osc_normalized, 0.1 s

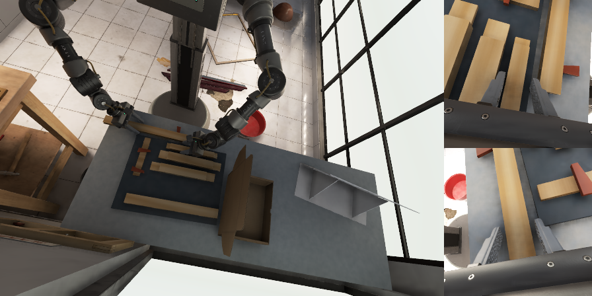R 529 -52 872, -4 60 -80, 100 8 0, 55. L 567 189 879, 6 -62 -78, -99 -10 0, 43. Base. Camera 948 267 1803, -43 10 -90, -23 95 21

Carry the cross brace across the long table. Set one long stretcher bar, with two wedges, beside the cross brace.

[-0.001, 0.002, -0.001, 0.000, 0.000, 0.000, 0.71, -0.001, -0.002, 0.002, 0.000, 0.000, 0.000, 0.92, 0.000, 0.000, 0.000]
